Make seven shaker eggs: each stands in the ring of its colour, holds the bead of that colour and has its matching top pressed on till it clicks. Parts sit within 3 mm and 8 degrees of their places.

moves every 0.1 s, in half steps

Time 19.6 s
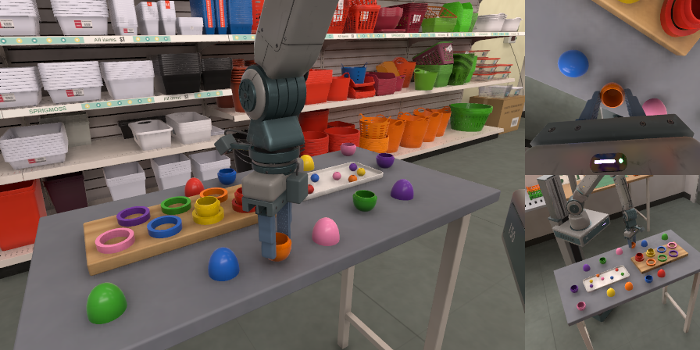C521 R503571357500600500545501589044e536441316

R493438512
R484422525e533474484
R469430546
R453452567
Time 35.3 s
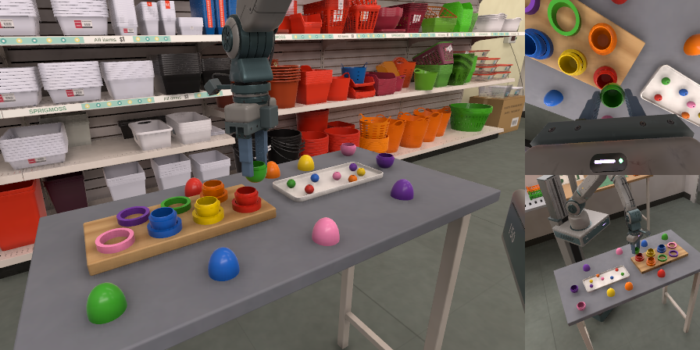C521 R491553394500600500545500589044e531447332

R388500496
R390504496
R392510496
R402516495
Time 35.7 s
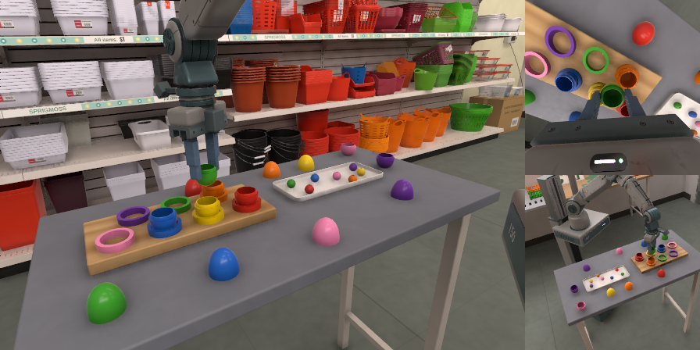C521 R467554393500600500545500589044e522460334

R422524496
R446526500
R468524500
R486516499
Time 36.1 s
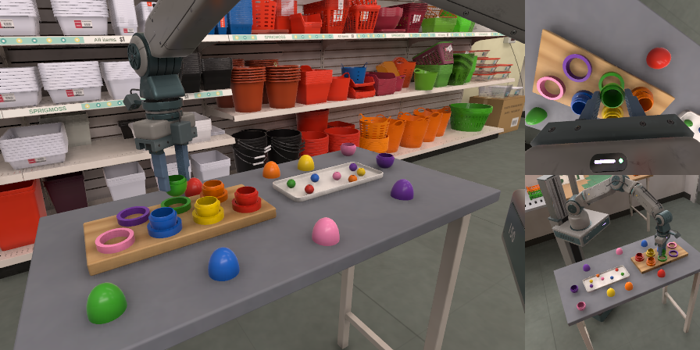C521 R455559393500600500545500589044e516471337

hold
hold
hold
hold
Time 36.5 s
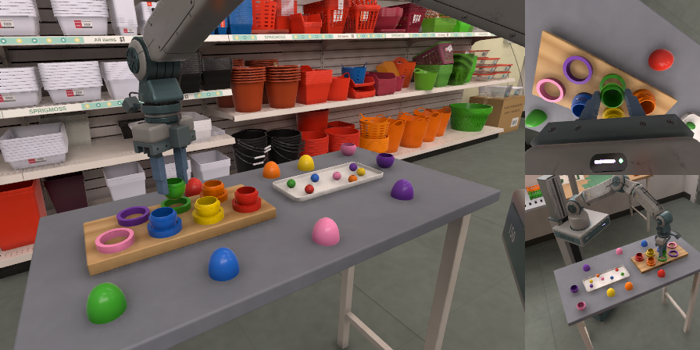C521 R454560392499600500545501589044e516471337

R500512500
R500522500
R500526502
R500522502
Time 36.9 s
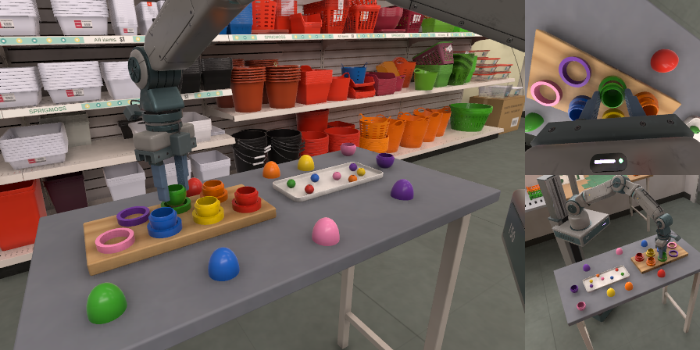C521 R454564393499600500545501589044e515473338

R500516500
R500510498
hold
hold
hold
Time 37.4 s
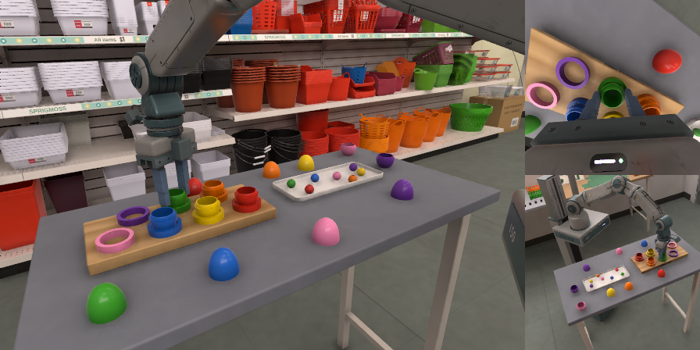C521 R454566393499600500545501589044e515474338

R500502500500500500516
hold
hold
hold
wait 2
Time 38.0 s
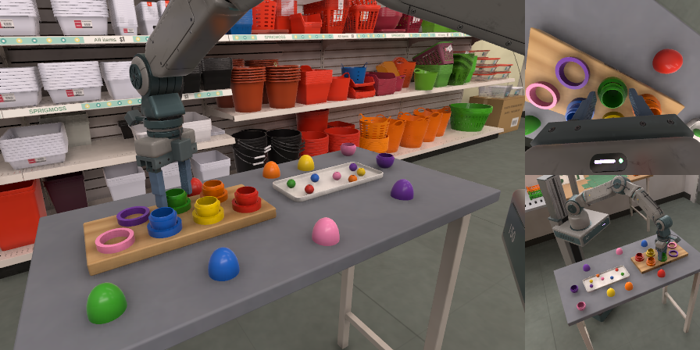C521 R454566393499600500545501589060e515474338

R500484500e501496492
R504468502
R519458509
R541458521
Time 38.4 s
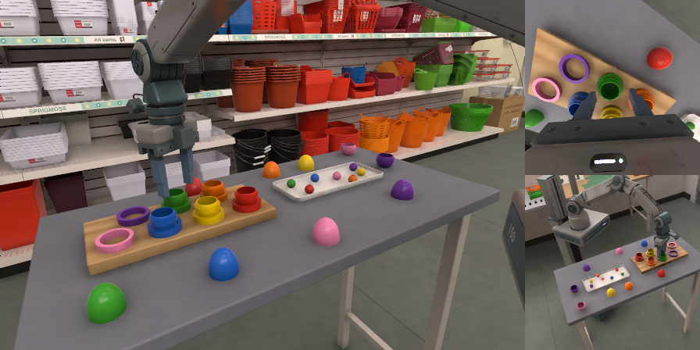C521 R457560394499600500545501589060e516471337

R565468537
R585480546
R597490551
R599494549
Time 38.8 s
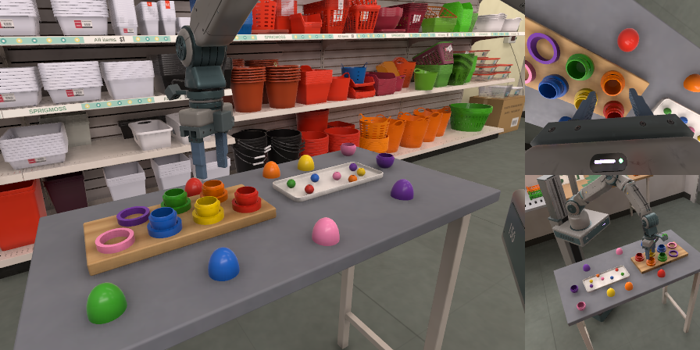C521 R475556403499600500545501589060e523460340

R599498549e529468520
R597500551
R597500551
R597500551
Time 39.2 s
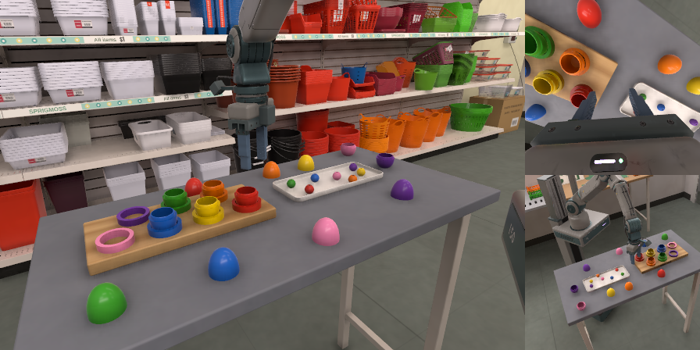C521 R496556414499600500545501589060e529454345

R599500549
R597500549
R597498551e528486534
R599500551
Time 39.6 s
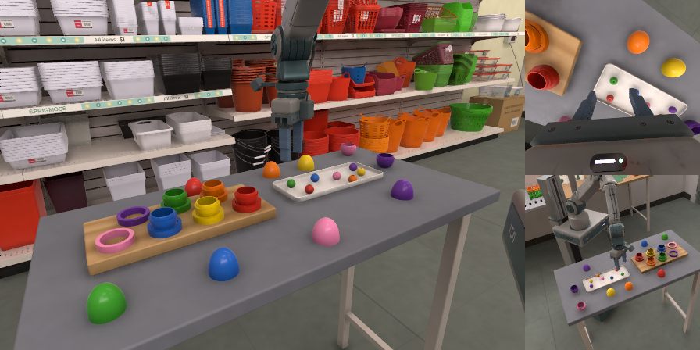C521 R517556425499600500545500589060e536449353

R597500549
R597500551
R597500551
R597500549
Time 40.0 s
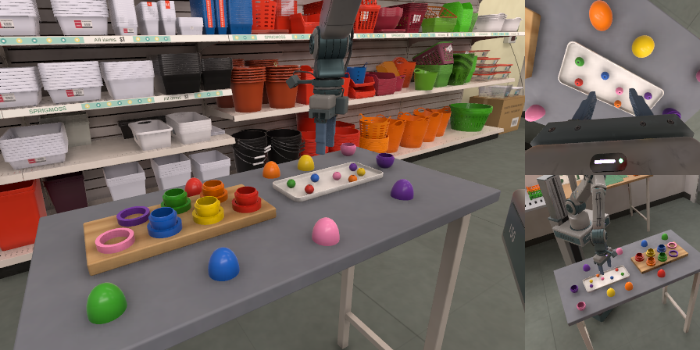C521 R537556436499600500545500589060e544447362

R597500549
R597500551e533506543
R597504551e531512544
R597510549
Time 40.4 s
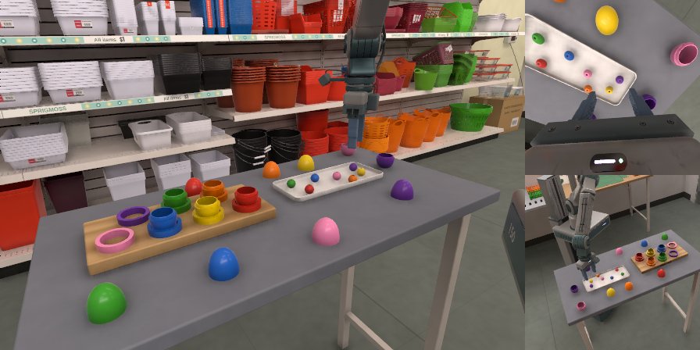C521 R558556446499600500545500589060e552449372

R595516549
R589520547
R571524537
R556524528
